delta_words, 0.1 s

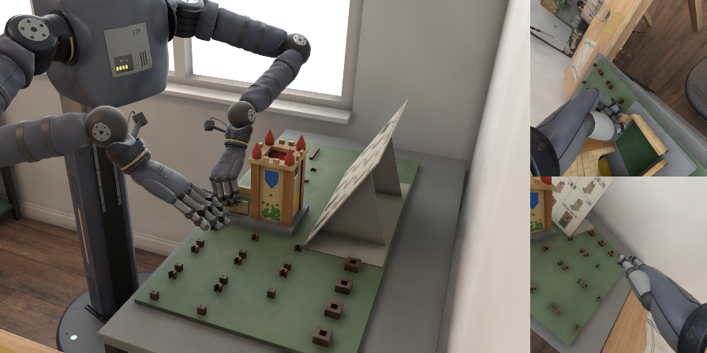R -162 569 851, 1 100 0, 99 -1 -17, 29, tips 56 104 74, 27 143 97, 4 154 102, -17 145 98, -40 123 86. L -82 720 1184, 19 98 -6, 53 -6 84, 2, tips 15 -39 124, 21 -57 125, 4 -54 125, -12 -50 121, -27 -53 110. Base. Camera 784, 1 48 88, 100 -2 0

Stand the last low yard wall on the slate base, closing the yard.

R right 0 open 1t500500500m500500500r500500500l500499501 L left 1 down 2 close 2t499488496i500508497m500503498r500503499l500500500
